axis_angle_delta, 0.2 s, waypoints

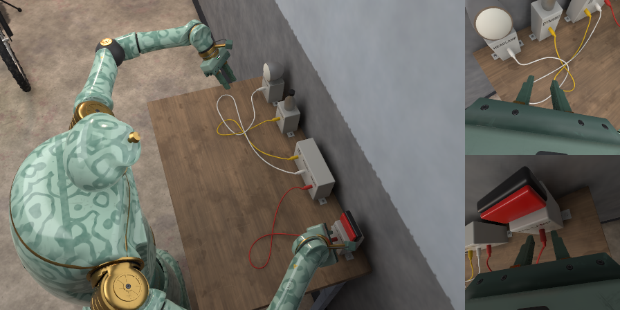R 661 -182 65, 58 27 -77, 0 -94 -34, 34. L 544 453 139, 41 -42 -81, -71 -70 0, 34. Base. Camera 241 -530 1226, 17 52 -84, 95 -30 0

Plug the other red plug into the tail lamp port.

right position: -5.4 -0.4 5.0; rotation: -0.41 -0.11 0.91 8.0
left position: 0.0 -0.1 0.0
base: 0.0 0.0 0.0
